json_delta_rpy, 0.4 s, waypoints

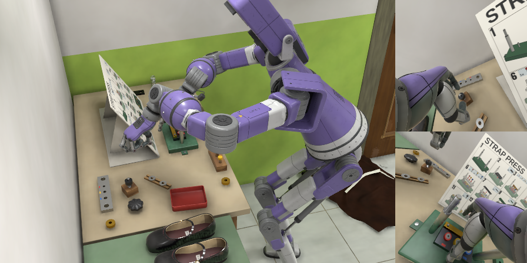R 499 -22 67, 0 0 -100, 96 26 0, 67, tips 15 -9 124, 15 102 125, 7 44 74, -10 41 66. L 603 219 141, 0 0 -100, -87 -50 0, 20, tips 17 -22 106, 17 -71 107, 6 -43 74, -10 -40 66. Base. Camera 335 1490 1155, 4 -80 -59, -100 -2 -3

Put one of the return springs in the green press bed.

{"right": {"position": {"x": -26.2, "y": -29.4, "z": 52.6}, "rotation": {"roll": 5.4, "pitch": 1.6, "yaw": 11.5}, "grip": 0.39, "thumb": {"thumb_x": 0.1, "thumb_y": 21.4, "thumb_z": 0.7}, "index": {"index_x": 0.0, "index_y": -22.6, "index_z": 0.5}, "middle": {"middle_x": -0.1, "middle_y": -0.7, "middle_z": 0.6}, "ring": {"ring_x": 0.0, "ring_y": 0.0, "ring_z": -0.5}}, "left": {"position": {"x": -0.1, "y": 0.1, "z": 0.5}, "grip": 0.21, "index": {"index_x": -0.1, "index_y": -0.5, "index_z": 0.0}, "middle": {"middle_x": 0.0, "middle_y": 0.0, "middle_z": 0.1}, "ring": {"ring_x": 0.0, "ring_y": -0.3, "ring_z": 0.0}}}
